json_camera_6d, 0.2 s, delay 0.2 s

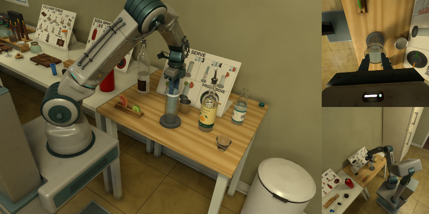R 60 -81 1138, -5 82 57, 55 -45 70, 33. Base. Camera 774, 4 -82 -57
{"arm": {"position": [0.060, -0.081, 1.138], "rotation": [-0.834, -0.345, 0.430, 0.549, -0.452, 0.703], "gripper": 0.033}, "base": [0.000, 0.000, 0.000]}

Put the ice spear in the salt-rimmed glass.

{"arm": {"position": [0.059, -0.061, 1.151], "rotation": [-0.834, -0.345, 0.430, 0.549, -0.452, 0.703], "gripper": 0.047}, "base": [0.000, 0.000, 0.000]}
